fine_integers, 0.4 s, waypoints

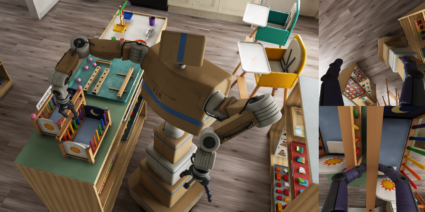R 423 -431 200, -1 1 -100, -50 87 1, 17, tips 0 -17 145, 0 18 146. L 325 373 375, 0 0 -100, 0 -100 0, 126, tips 0 75 146, 0 -74 147. Base. Camera 800 568 1439, -49 -43 -76, -69 72 4
42284,-43117,20046,8142,-30308,-208,1746,0,-1656,14525,0,1750,14607,32494,37346,37538,-31415,-8,31,12610,0,7452,14603,0,-7406,14655,0,0,0

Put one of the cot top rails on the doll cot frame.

42406,-43371,19119,8158,-30316,-154,256,0,384,13530,0,-1538,12910,32460,37362,37543,-31415,-9,30,12610,0,7452,14603,0,-7406,14655,3,1,0
